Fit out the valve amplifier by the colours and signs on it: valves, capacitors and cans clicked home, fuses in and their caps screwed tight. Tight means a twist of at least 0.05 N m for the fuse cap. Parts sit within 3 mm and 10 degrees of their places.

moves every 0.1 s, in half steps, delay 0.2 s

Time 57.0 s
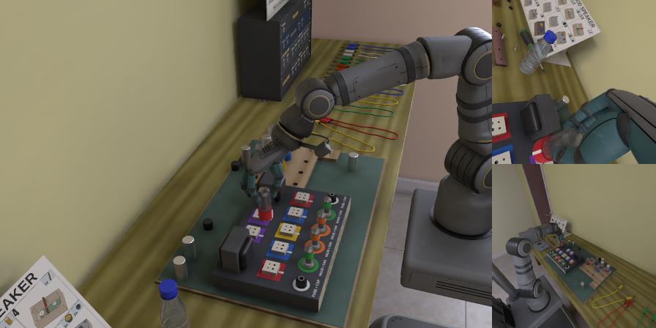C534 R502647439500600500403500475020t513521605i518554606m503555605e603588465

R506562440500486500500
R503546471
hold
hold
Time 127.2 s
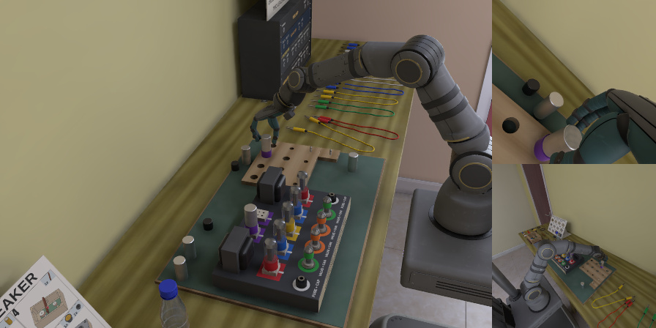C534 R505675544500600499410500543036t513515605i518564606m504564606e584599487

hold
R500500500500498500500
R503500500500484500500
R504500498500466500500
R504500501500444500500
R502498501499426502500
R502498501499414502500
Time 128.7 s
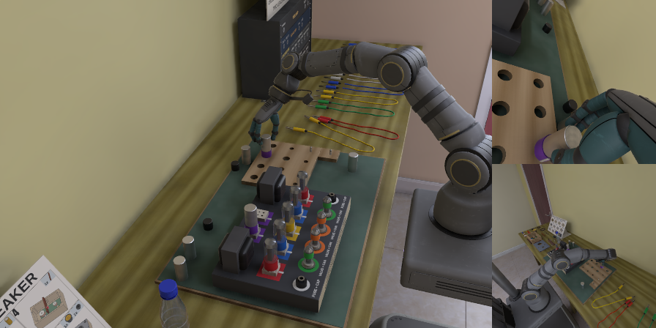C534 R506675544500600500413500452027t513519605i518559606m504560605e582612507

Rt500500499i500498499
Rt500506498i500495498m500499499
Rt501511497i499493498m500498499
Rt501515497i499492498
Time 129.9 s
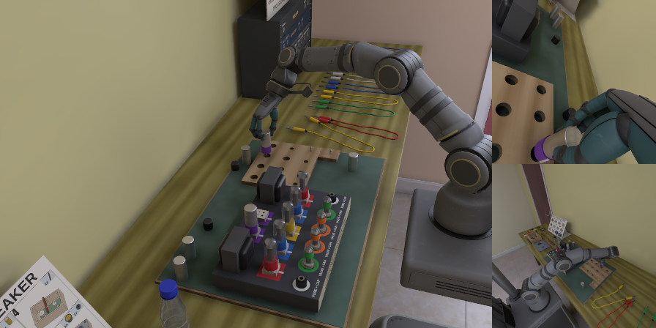C534 R505670543500600500416500445020t513522605i518555606m503556605e582612507

R492412387500550500500e556416398
R491426376500550500500e560428399
R489440366499550502500
R490452362499550502500
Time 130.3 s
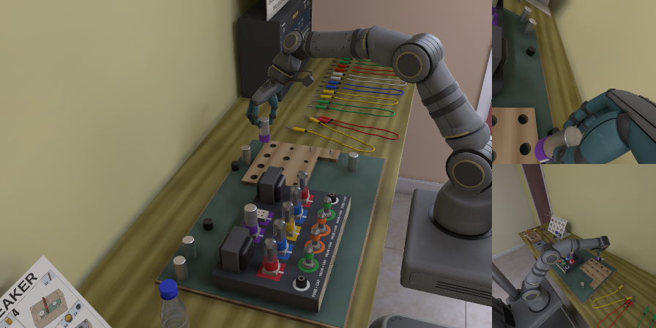C534 R504654531500600500406500467020t513522605i518554605m503556605e588599493

R488462358499550502500
R488470355498550499500
R488478355498552499500
R488486355500552500500
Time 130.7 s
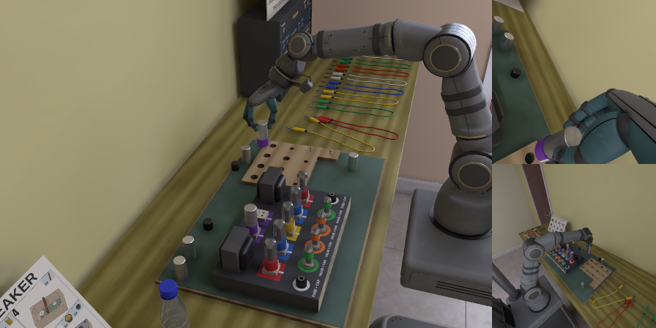C534 R503646509500600500400500494020t513522605i518554605m503556605e598590479

R488502355499552502500
R487520359500552503500
R488550373499550502500
R490572396500548500500
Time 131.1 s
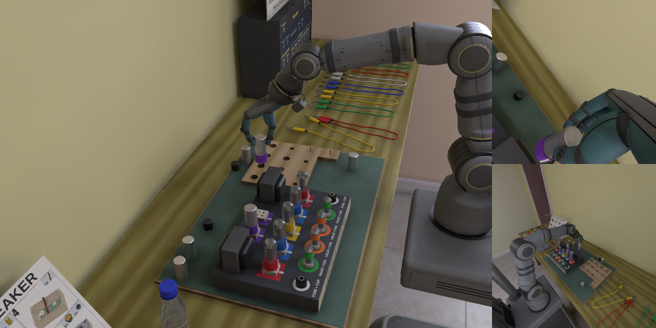C534 R501644483501600500403501524020t513522605i518554605m503556605e604588471

R493580430500542500500
R496572458500534503500
R498550480500522503500
hold
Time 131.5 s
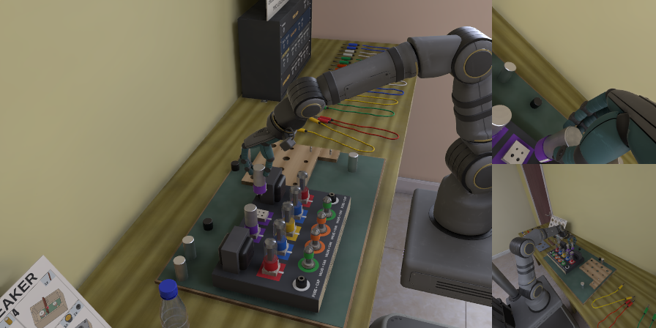C534 R499653468501600500411501545020t513522605i518554605m503556605e600589468

R500510500
hold
hold
hold
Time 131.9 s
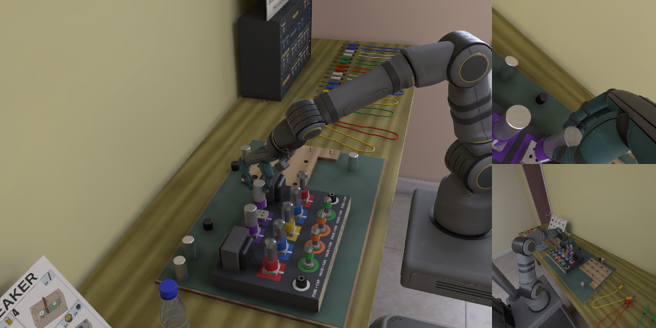C534 R499659466500600500415500553020t513522605i518554605m503556605e597590466

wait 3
R500500503
hold
hold
R502504501498504499500
R502508501
R500512500498504499500
R500514500
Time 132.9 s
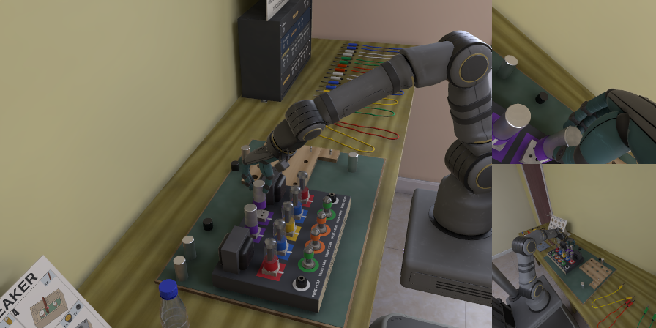C534 R499659466500600500416500554020t513522605i518554605m503556605e597590466

R500516500
R502516501
R500516503
R500516503
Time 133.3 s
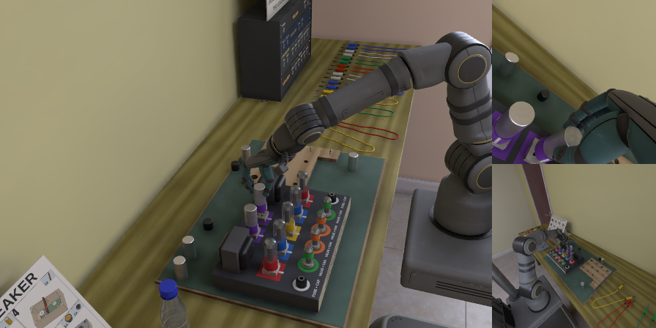C534 R499661465500600499417501555020t513522605i518554605m503556605e596590466

hold
hold
hold
hold
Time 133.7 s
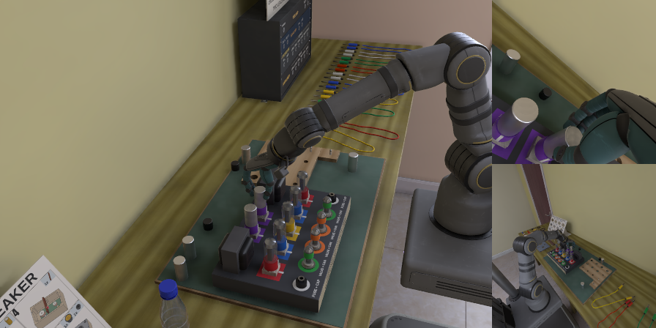C534 R499663466500600499417500555020t513522605i518554605m503555605e596591466

Rt501506499i499496499m500499500
R499502502t500501500i500500501m500500501
Rt500499500i500501500m500501500
R500500503t500498500i500501500m500502500
Rt500498499i500502499m500502499
R500492503t500497500i500503500m500503500
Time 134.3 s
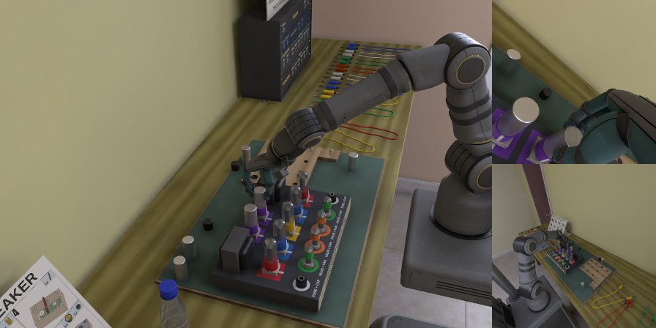C534 R499664466500600499417501555023t513520605i518556606m503556605e596591466

R500468503t500495500i500507500m500506500
R503444500t500498500i500504500m500502500
R518446491502500501500m500501500
R532466483t500501500
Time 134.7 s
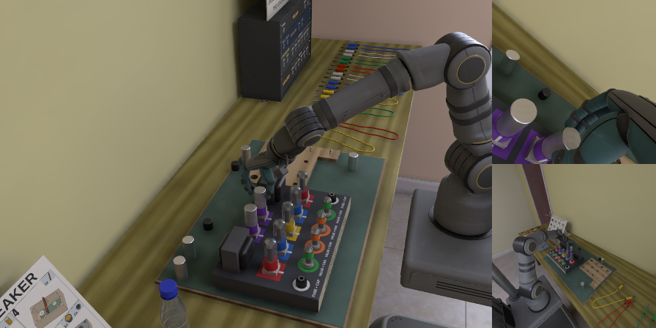C534 R499660466500600499417501555032t513516605i518561606m503561605e597590466

R531494481
R520510488
R509518495
R503520500
